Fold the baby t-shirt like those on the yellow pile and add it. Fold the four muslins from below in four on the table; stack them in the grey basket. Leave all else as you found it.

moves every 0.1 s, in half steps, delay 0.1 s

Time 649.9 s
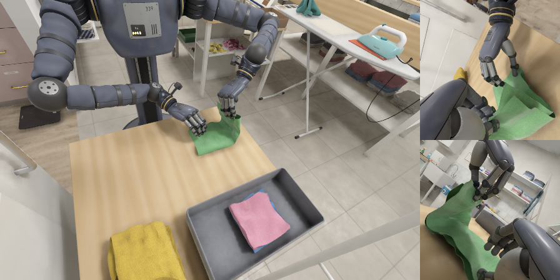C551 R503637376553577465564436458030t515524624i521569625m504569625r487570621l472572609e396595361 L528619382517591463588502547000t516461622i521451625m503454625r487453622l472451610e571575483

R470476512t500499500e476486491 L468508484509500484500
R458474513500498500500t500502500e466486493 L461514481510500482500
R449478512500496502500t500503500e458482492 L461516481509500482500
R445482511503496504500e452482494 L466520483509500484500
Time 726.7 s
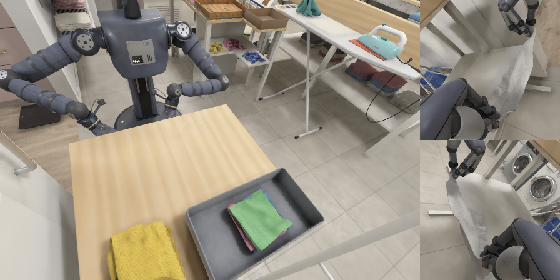C551 R412689390508600497594491467000t514543624i522551626m503549626r488547621l473549609e309637422 L461689415498600492526508596000t515459625i522449626m504451627r488453622l472451609e533657489

R546450533 L543452532502502502500
R543448530502504500500 L543450528500504502500
R543448530502506500500 L543448528500504502500
R544450528504506497500 L544448528501504504500
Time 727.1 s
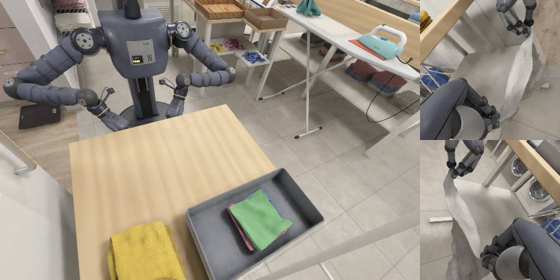C551 R421679398508600498593492465000t514543624i522551626m503549626r488547621l473549609e316643417 L470679422497600493528508596000t515459625i522449626m504451627r488453622l472451609e542648497

R544450526504506497500 L544450524
R535460519 L535460519500502502500
R523472514502502500500 L523472512500502502500
R511486506 L511486506
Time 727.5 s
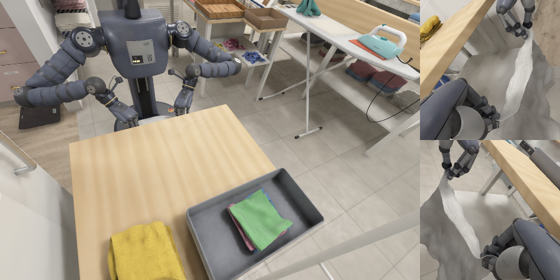C551 R430668403509600500592491461000t514543624i522551626m503549626r488547621l473549609e327647410 L479668427495600493529508595000t515459625i522449626m504451627r488453622l472451609e548640506

R505496503500502498500
hold
R500500500500500500500
hold
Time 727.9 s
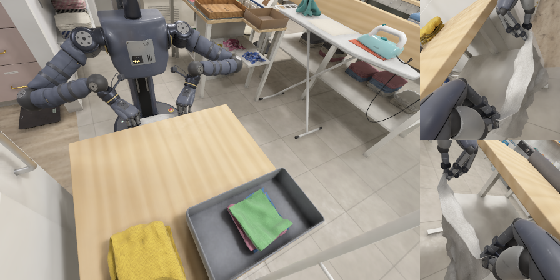C551 R432667404510599500591491460000t514543624i522551626m503549626r488547621l473549609e329648409 L480667428494600493530508595000t515459625i522449626m504451627r488453622l472451609e549639508

hold
hold
hold
hold
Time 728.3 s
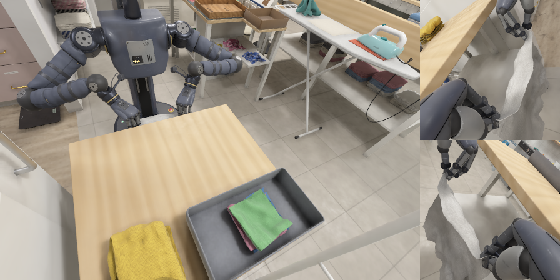C551 R432667404510600500591491460000t514543624i522551626m503549626r488547621l473549609e329648409 L480667428494600493530508595000t515459625i522449626m504451627r488453622l472451609e549639508

hold
hold
hold
hold
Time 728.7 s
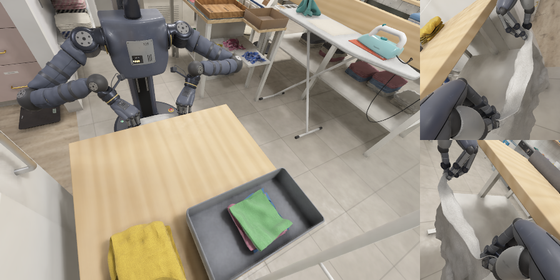C551 R432667404510600500591491460000t514543624i522551626m503549626r488547621l473549609e329648409 L480667428494600493530508595000t515459625i522449626m504451627r488453622l472451609e549639508

hold
R498494500e498486498 L500494500e502490502
R498484500e498476498 L500484500e502480502
R500470500e500468500 L500472500e500470502
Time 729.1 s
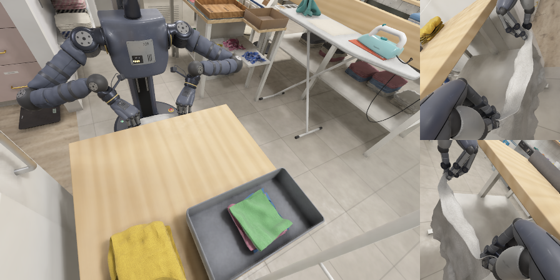C551 R432666404510600500591491460000t514543624i522551626m503549626r488547621l473549609e329647409 L480666428494600493530508595000t515459625i522449626m504451627r488453622l472451609e549638508

R500462502e500462500 L500462500e500462502
R500454500e502456498 L500452500e500456500
R500446500e503454495 L500444500e502452498
R500450500e504456497 L500450500e500454500
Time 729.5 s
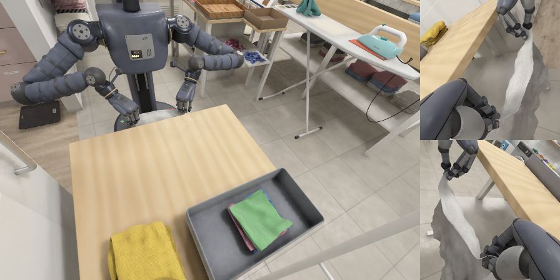C551 R432658404510600500591491460000t514543624i522551626m503549626r488547621l473549609e329639409 L480658428494600493530508595000t515459625i522449626m504451627r488453622l472451609e549630508

R500454500e502456500 L500454500e500456500
R500456500e500456500 L500458500e500456502
R500456500e500456500 L500456500e500456502
R500456500e500456500 L500458500e500456502
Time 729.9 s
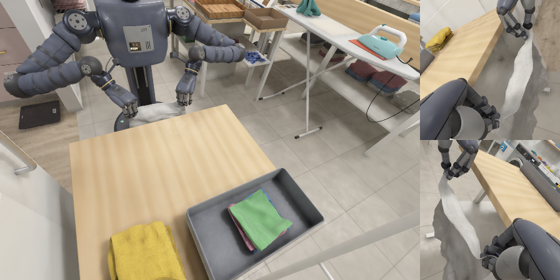C551 R432648404510600500591491460000t514543624i522551626m503549626r488547621l473549609e329629408 L480648428494600493530508595000t515459625i522449626m504451627r488453622l472451609e549620507

R500456500e500456500 L498456500e500456502
R500454500e500454498 L500454500e500454500
R500458500e500456500 L500456500e500458502
R500456500e500456500 L500456500e500456502
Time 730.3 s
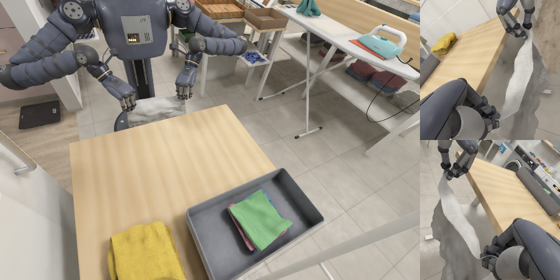C551 R432638404510600500591491460000t514543624i522551626m503549626r488547621l473549609e329619408 L480638428494600493530508595000t515459625i522449626m504451627r488453622l472451609e549610507

R500454500e500454500 L500454500e500454502
R500454500e500454500 L500454500e500454502
R498454500e500454500 L500454502e500454502
R500456500e500456500 L500456500e500456502
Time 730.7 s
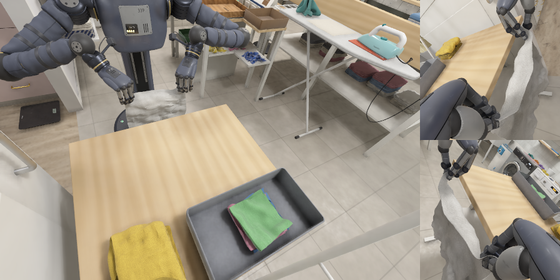C551 R432628404510600500591491460000t514543624i522551626m503549626r488547621l473549609e329610408 L481628428494600493530508595000t515459625i522449626m504451627r488453622l472451609e549601507

R500456500e500456500 L500458500e500456502
R500462500e498458502 L498462500e500458502
R500470500e497462505 L500470500e499464504
R500482500e498474502 L500480500e501478504
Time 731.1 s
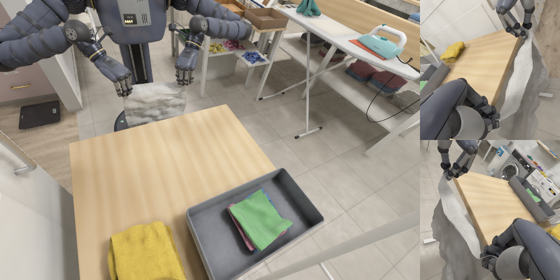C551 R432619404510600500591491460000t514543624i522551626m503549626r488547621l473549609e329600408 L480619428494600493530508595000t515459625i522449626m504451627r488453622l472451609e549591508

R500492500 Le502488502
L500498500
R500498500
hold
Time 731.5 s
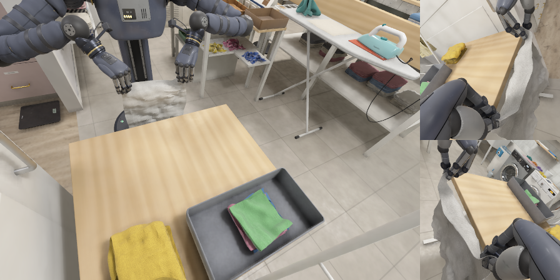C551 R432617404510600500591491460000t514543624i522551626m503549626r488547621l473549609e328597409 L481617428494600493530508595000t515459625i522449626m504451627r488453622l472451609e549588508

hold
R504482501500502500500 L504482501
R509464502500504500500 L511464502500498502500
R517446505500506500500 L517446505500496502500
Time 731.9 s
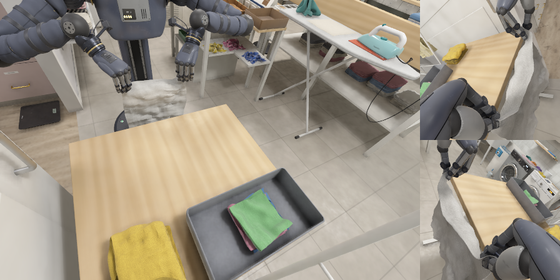C551 R432614404510600500591491459000t514543624i522551626m503549626r488547621l473549609e329597408 L481614428494600493530508595000t515459625i522449626m504451627r488453622l472451609e549587508

R524434507502508500500 L524434507500496502500
R530430506504510499500 L530430508498494502500
R534432505504512497500 L536432507499490504500
R538434506504514497500 L540434506501486506500
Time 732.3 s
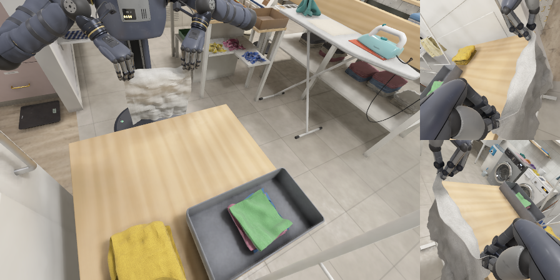C551 R437603405510599501588491454000t514544624i522551626m503549626r488547621l473549609e340594401 L486603429493599492526509596000t515459625i522449626m504451627r488453622l472451609e551581510

R542434504505516495500 L544434507502482508500
R546436505507518494500 L550436506500480508500
R548440504507518494500 L553442508500478508500
R550448506505518495500 L557448509499478506500
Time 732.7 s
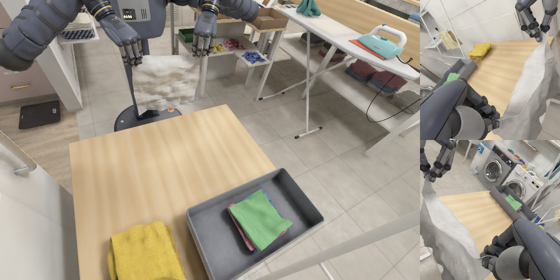C551 R447587406514599504581490442000t514544624i522551626m503549626r488547621l473549609e356588394 L496587431488599491512511599000t515459625i522449626m504451627r488453622l472451609e553574515

R553454508505518493500 L559454510501480506500
R555460511507518493500m502486492e558452486 L562460512502478508500
R557464511507518494500e555446489 L562466514500478508500
R560468512505518495500e556448493 L565468517500476508500
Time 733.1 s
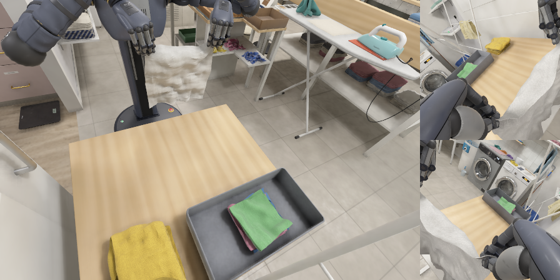C551 R457579408519598506574490433000t514544624i522551626m503549626r488547621l473549609e371580390 L507579433485598489497510599000t515458625i522449626m504451627r488453622l472451609e554570523

R562472516505518495500e559444498 L569470518500476508500
R565476517507518494500e560454502 L573474520500478508500
R564478515507516494500e563466507 L573480520501478506500
R552486514503514495500e546470507 L559486517501482506500
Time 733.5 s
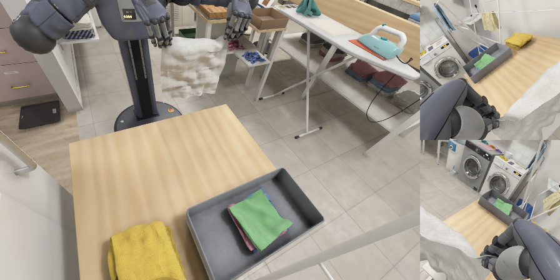C551 R472572412524597508562491422000t515544624i522551626m504549626r488547621l473549609e384569390 L524572437480597486478510597000t515458624i522449626m504451627r488453622l472451609e553567533

R535492511502510498500e527466505 L541492512501488504500
R517496505502506498500e511478502 L520496506500494502500
hold
hold
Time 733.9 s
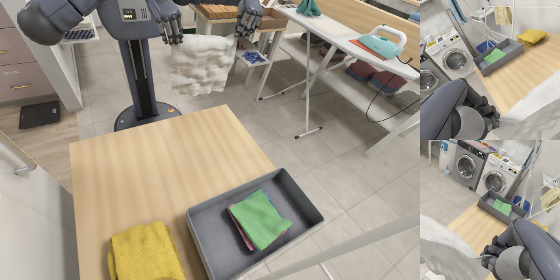C551 R479570413526596508557491418000t515544624i522551626m504549626r488547621l473549609e391563391 L532570440479596485470509595000t515458624i522449626m504451626r488453622l472451609e552565538

hold
hold
L500500502
hold
